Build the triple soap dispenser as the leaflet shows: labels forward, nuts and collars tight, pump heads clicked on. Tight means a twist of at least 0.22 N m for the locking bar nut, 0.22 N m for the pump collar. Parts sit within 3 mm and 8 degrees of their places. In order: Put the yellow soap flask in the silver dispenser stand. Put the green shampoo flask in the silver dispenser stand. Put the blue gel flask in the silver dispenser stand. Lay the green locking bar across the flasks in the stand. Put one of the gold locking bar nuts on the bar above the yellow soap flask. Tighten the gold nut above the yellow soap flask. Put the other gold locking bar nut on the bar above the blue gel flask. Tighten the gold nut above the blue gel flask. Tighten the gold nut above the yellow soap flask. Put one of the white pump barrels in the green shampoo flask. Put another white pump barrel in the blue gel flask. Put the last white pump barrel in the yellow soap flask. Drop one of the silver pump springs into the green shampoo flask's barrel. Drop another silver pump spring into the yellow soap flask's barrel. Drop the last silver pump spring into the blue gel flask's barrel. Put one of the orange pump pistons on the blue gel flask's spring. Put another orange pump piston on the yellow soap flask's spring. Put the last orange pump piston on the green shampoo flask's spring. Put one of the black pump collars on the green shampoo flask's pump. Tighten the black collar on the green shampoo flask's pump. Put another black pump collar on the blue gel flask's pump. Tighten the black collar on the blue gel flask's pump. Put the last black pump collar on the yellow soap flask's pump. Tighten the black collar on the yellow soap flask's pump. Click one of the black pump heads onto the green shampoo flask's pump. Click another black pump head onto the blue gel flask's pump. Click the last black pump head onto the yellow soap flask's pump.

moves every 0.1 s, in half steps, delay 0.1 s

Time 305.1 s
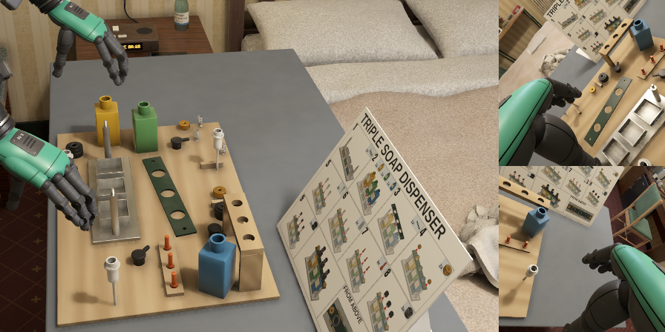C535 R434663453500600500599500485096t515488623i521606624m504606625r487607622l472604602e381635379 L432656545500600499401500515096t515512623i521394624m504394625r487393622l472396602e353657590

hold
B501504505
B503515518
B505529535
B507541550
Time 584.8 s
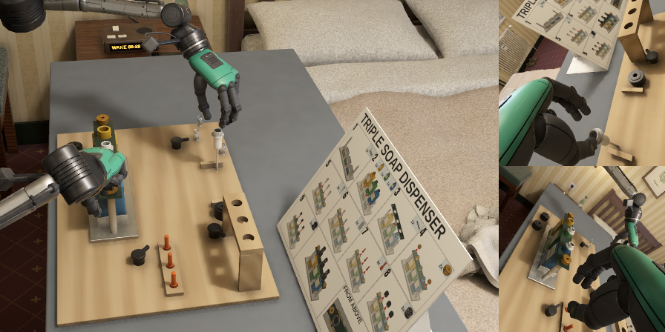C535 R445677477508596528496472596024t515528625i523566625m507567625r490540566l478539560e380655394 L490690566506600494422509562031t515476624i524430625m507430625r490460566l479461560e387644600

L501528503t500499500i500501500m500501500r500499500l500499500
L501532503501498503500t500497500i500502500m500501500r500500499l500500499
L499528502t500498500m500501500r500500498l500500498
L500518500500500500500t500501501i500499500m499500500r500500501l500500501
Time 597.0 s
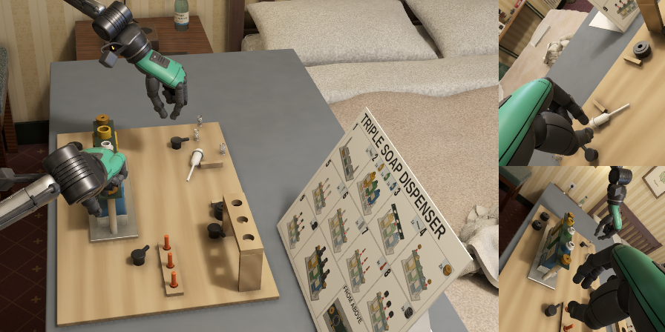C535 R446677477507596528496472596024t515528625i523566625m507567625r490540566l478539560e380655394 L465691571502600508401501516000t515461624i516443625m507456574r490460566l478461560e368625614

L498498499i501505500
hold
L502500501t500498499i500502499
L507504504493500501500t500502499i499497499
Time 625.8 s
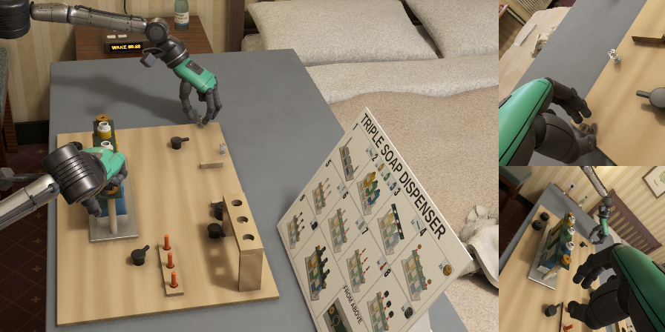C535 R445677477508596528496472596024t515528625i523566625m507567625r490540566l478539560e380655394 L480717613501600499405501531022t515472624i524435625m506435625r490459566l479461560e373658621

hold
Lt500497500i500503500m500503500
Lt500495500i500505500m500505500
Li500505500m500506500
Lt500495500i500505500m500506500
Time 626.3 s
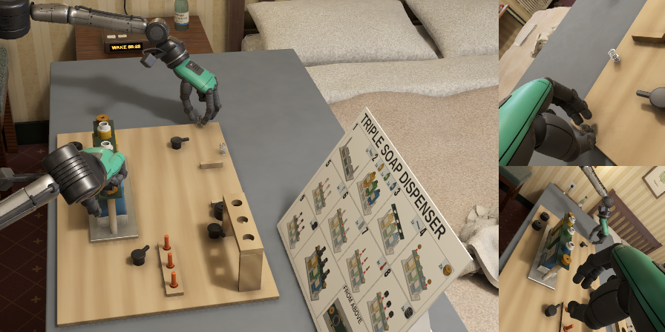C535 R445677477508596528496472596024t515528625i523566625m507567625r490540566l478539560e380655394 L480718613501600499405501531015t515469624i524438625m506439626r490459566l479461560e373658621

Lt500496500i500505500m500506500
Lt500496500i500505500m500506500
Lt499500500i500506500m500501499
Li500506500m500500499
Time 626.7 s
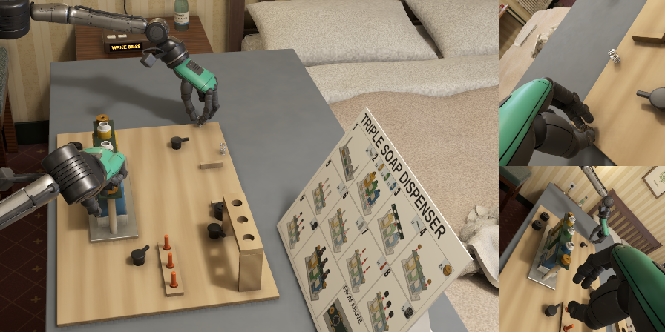C535 R445677477508596528496472596024t515528625i523566625m507567625r490540566l478539560e380655394 L480717613501600499405501531007t516466625i524444626m507443627r490459566l479461560e373658621

Lt500496499i500501500m500504499
Lt500495499i499499499m500505499r500500498l500500499
Lt500495499l500500498
Lr500500498
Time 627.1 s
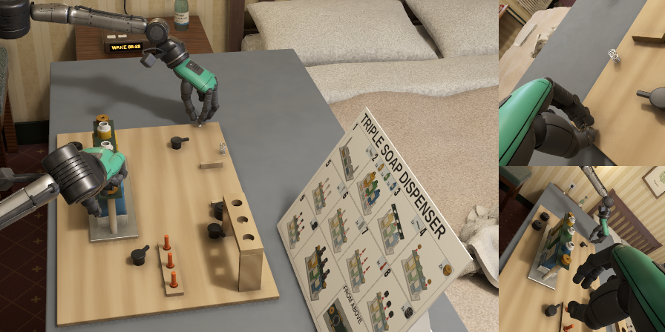C535 R445677477508596528496472596024t515528625i523566625m507567625r490540566l478539560e380655394 L480717613501600499405501531005t516466625i523447625m507444627r490459565l479461559e373658621

Lr500500498
Ll500500499
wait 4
L497492496
L495482493
L486470484500502500500
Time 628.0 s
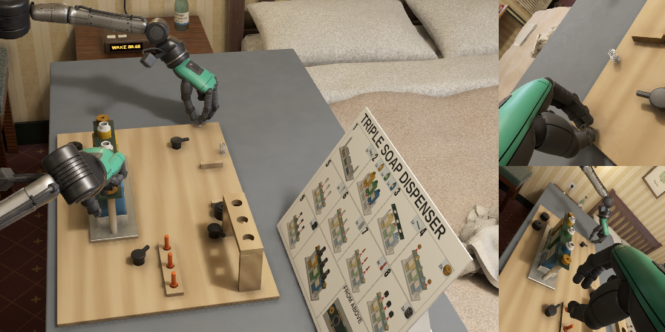C535 R446677477508596528496472596024t515528625i523566625m507567625r490540566l478539560e380655394 L479717613501600499405501531006t516466625i523446625m507444627r491460563l479461557e373658621

L474462471
L460454455500504500500
L451452443500506500500e458460525
L444452433499506502500
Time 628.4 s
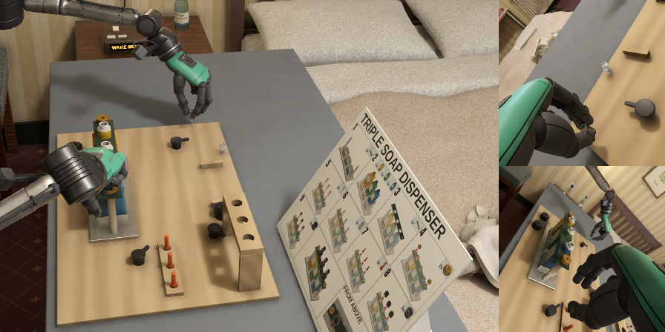C535 R446677477507596528496472596024t515528625i523566625m507567625r490540566l478539560e380655394 L474710607501600499405501532006t516466625i523446625m507444626r491460563l479461557e368653625

L441454427499506502500
L439456426499508502500
L438454428497508501500
L436454427497506501500e468476510
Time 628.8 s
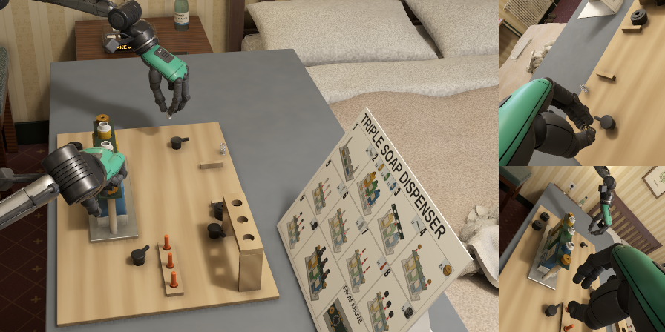C535 R445677477507596528496472596024t515528625i523566625m507567625r490540566l478539560e380655394 L462700592501600499407501537006t516466625i523446625m507444626r491460563l479461557e359646630

L436452427500506500500e475472505
L437452425500508500500e479474502
L438456428499508502500
L442460430499508502500
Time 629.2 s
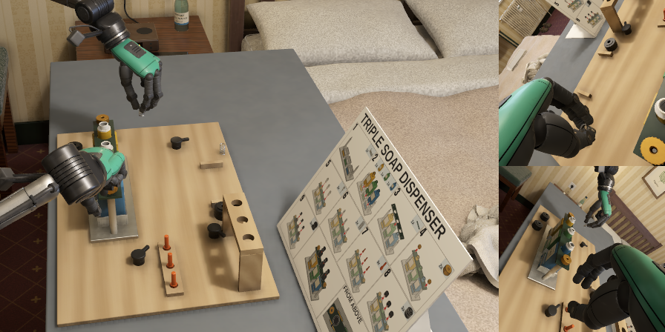C535 R445677477507596528496472596024t515528625i523566625m507567625r490540566l478539560e380655394 L449690577502600499409502541006t516466625i523446625m507444626r491460563l479461557e353641632

L443462432499506502500
L449472442499506502500
L459482454
L475492469499504502500
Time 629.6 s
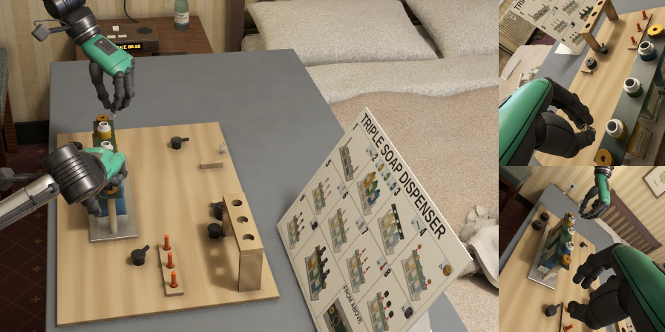C535 R445677477508596528496472596024t515528625i523566625m507567625r490540566l478539560e380655394 L437683563501600499411502545006t516466625i523446625m507444626r491460563l479461557e350638632

L487498482e500488496
L493502492e499492497
hold
L500500500
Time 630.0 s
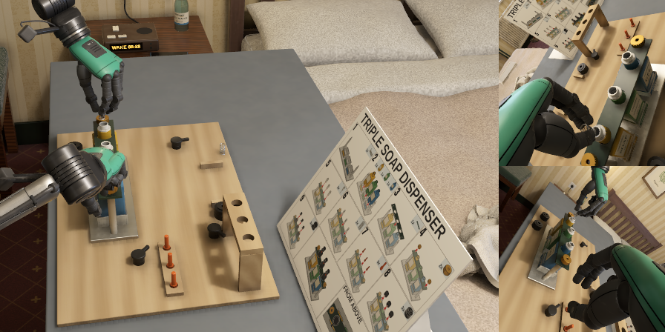C535 R446677477508596528496472596024t515528625i523566625m507567625r490540566l478539560e380655394 L433682559501600498412501547006t516466625i523446625m507444626r491460563l479461557e350636631

hold
hold
L502506501496500494500
L502512501495498488500
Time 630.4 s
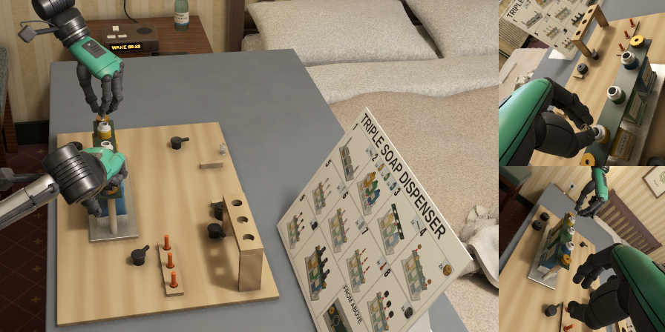C535 R445677477508596528496472596024t515528625i523566625m507567625r490540566l478539560e380655394 L433682559500600498412501547006t516466625i523446625m507444626r491460563l479461557e350636631

L500510500496498491500
hold
hold
hold
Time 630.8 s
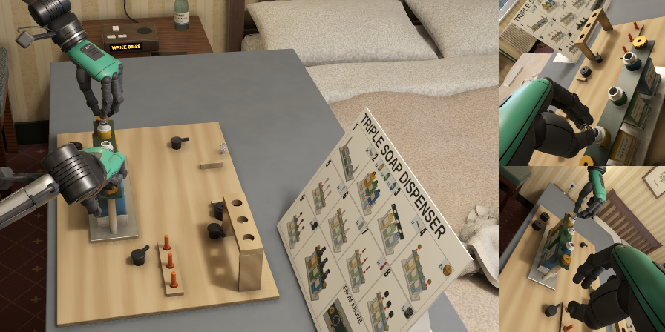C535 R445677477508596528496472596024t515528625i523566625m507567625r490540566l478539560e380655394 L433684558506600496412507546006t516466625i523446625m507444626r491460563l479461557e348638633

L500502500
L500506500
L498508499
L498508499498502499500
L500510500
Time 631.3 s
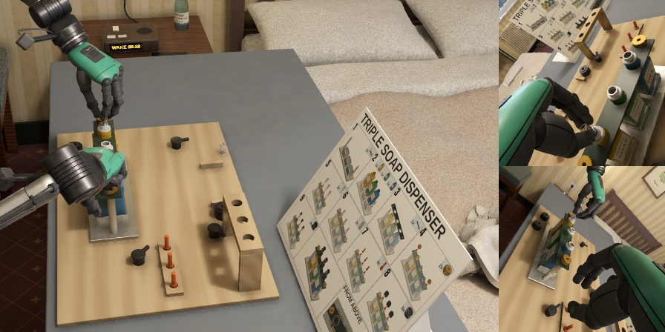C535 R445677477508596528496472596024t515528625i523566625m507567625r490540566l478539560e380655394 L433685558506600496412507546006t516466625i523446625m507444626r491460563l479461557e348639633

L500510500
L500508500
hold
hold
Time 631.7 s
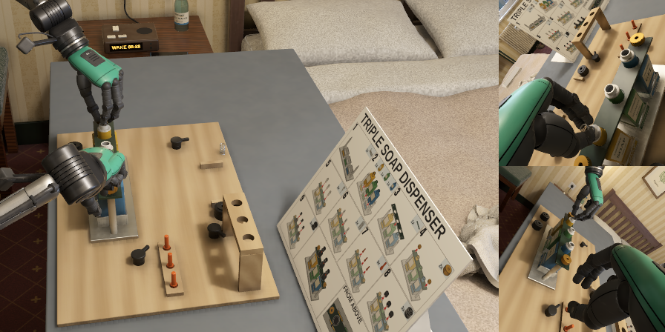C535 R445677477508596528496472596024t515528625i523566625m507567625r490540566l478539560e380655394 L433687558506600495412508547006t516466625i523446625m507444626r491460563l479461557e348640633

hold
Lt500498499m500502499
Lt499500500m500501500
Lt500501500i500499500m500499500
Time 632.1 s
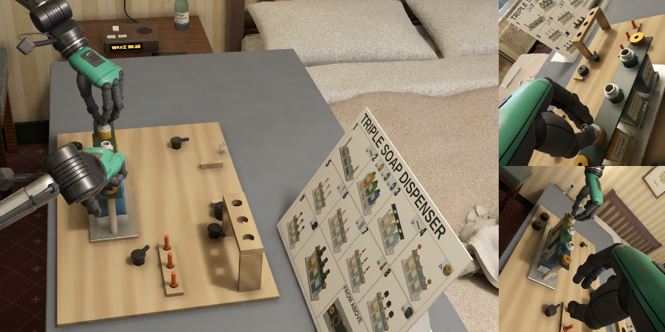C535 R445677477508596528496472596024t515528625i523566625m507567625r490540566l478539560e380655394 L433687558506600495412508547006t516466625i523446625m507443627r491460563l479461557e348640633

Lt500502500i500498500m500498500
Lt500502500i500497500m500497500
Lt500503500i500496500m500497500
Lt500505499i500492500m500492499r500500501l500500501
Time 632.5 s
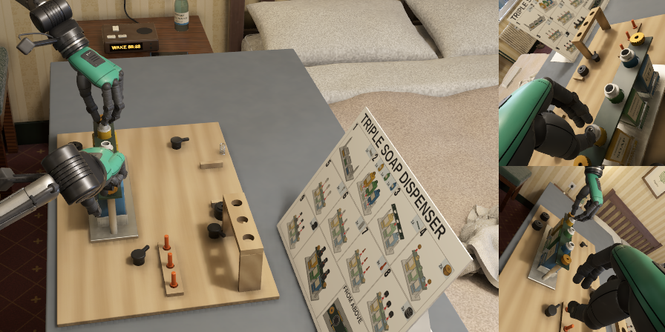C535 R445677477508596528496472596024t515528625i523566625m507567625r490540566l478539560e380655394 L433687558506600495412508547011t516468625i523443625m507441627r491460563l479461557e348640633

Lt500503500m499494499r500500502l500500502
Lt500501500m499497499
Li501498501r500500502
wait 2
L502494501500498500500t499502500i500498500m500498500
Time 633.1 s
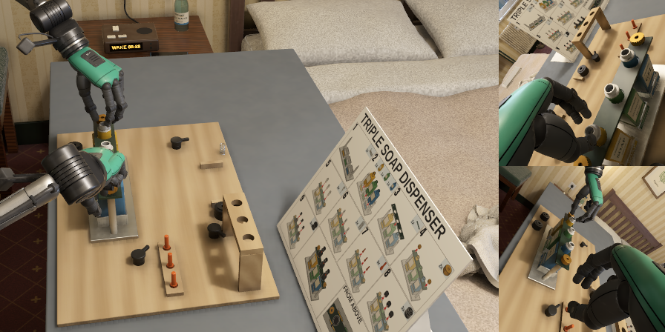C535 R445677477508596528496472596024t515528625i523566625m507567625r490540566l478539560e380655394 L433687558506600495412508547021t516471625i524435626m506435625r491460566l479461559e348640633

L508488502500496500500
L520488508500490500500
L534496513501482503500
L554510521501472503500
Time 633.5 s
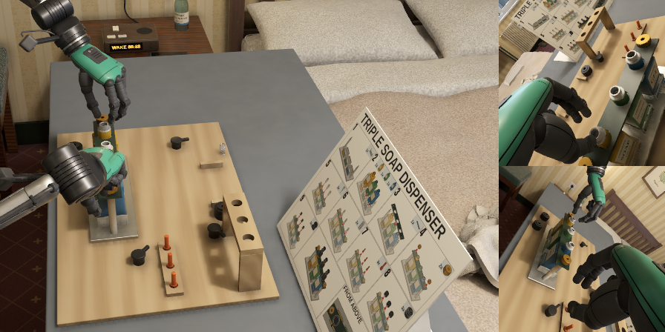C535 R445677477508596528496472596024t515528625i523566625m507567625r490540566l478539560e380655394 L435685559506600495410508544024t515473625i524434626m506433625r491460566l479461559e349639632

L571522528502464501500e540484475
L582532533502460501500e548484468
L587536536501456503500e555490463
L591540538501454503500e562498458
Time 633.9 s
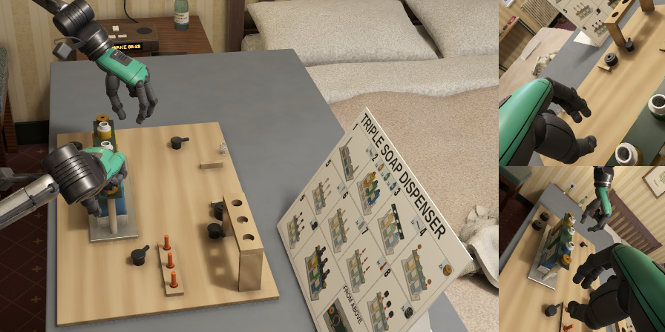C535 R445677477508596528496472596024t515528625i523566625m507567625r490540566l478539560e380655394 L449689564505600497402506521025t515473625i524434626m506433625r491460566l479461559e358636627

L593542539502454501500e564506454
L591542538502454501500e564512450
L591544538502454501500e568518443
L591540538502454501500e565520435
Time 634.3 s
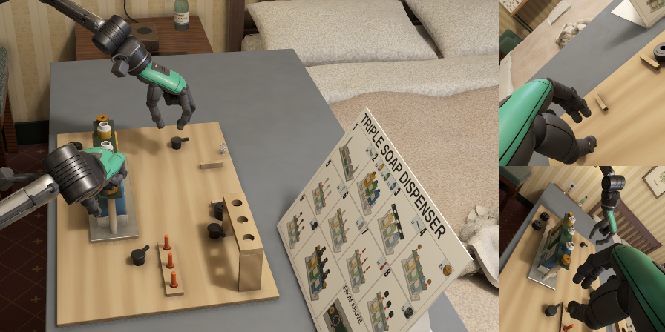C535 R445677477508596528496472596024t515528625i523566625m507567625r490540566l478539560e380655394 L468698572503600499401503488025t515473625i524434626m506433625r491460566l479461559e371637618

L588538539500456500500e566528428
L577538535499460502500
L567528528500468500500
L548522520503476499500
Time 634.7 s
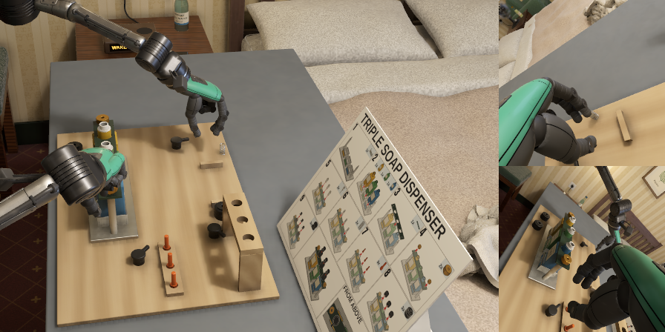C535 R445677477508596528496472596024t515528625i523566625m507567625r490540566l478539560e380655394 L487707580501600499409501458025t515473625i524433626m506433625r491460566l479461559e385643603

L531514514503484499500
L514504507501492498500
hold
hold
